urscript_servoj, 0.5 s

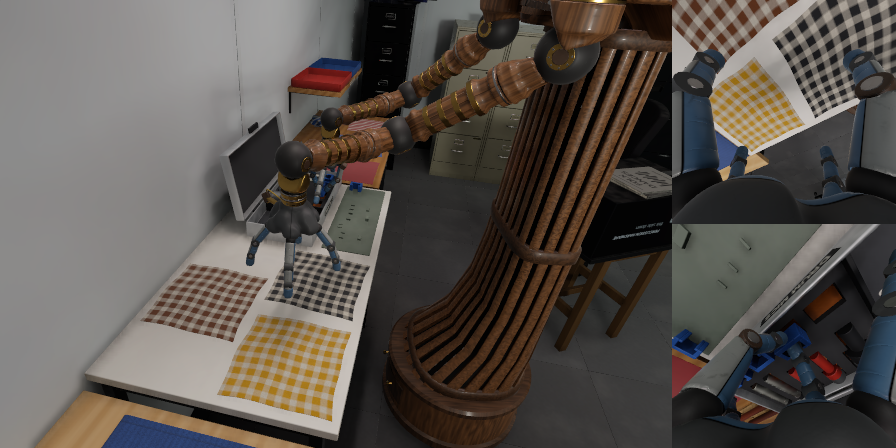R joints 60 50 -101 101 47 -87 56, 617 -244 898, 5 -1 -100, 98 -18 5, 5, tips 0 -6 177, 146 0 158, 0 18 183, -146 0 158. L joints -35 52 82 95 -53 -99 36, 670 385 1000, 0 0 -100, 0 -100 0, 195, tips 0 110 179, 110 0 179, 0 -110 179, -110 0 179. Torso joints 535. Base. Camera 577 1213 1640, -1 -85 -53, -100 -3 6
servoj([1.0386, 0.8756, -1.7567, 1.7550, 0.8126, -1.5205, 0.9751]) # right
rq_move(249) # right
set_thumb([0.000, -0.006, 0.177]) # right
set_index([0.146, 0.000, 0.158]) # right
set_middle([0.000, 0.018, 0.183]) # right
set_ring([-0.146, 0.000, 0.158]) # right
servoj([-0.6050, 0.9160, 1.4325, 1.6547, -0.9184, -1.7293, 0.6238]) # left
rq_move(0) # left
set_thumb([0.000, 0.110, 0.179]) # left
set_index([0.110, 0.000, 0.179]) # left
set_middle([0.000, -0.110, 0.179]) # left
set_ring([-0.110, 0.000, 0.179]) # left
set_torso([0.535])
set_base([0.000, 0.000, 0.0000])

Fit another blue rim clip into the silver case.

servoj([1.0987, 0.8613, -1.8318, 1.8299, 0.6859, -1.4728, 1.0083]) # right
rq_move(255) # right
set_thumb([0.000, -0.001, 0.173]) # right
set_middle([0.000, 0.008, 0.178]) # right
servoj([-0.6044, 0.9161, 1.4323, 1.6531, -0.9186, -1.7285, 0.6246]) # left
set_base([0.000, 0.000, 0.0002])
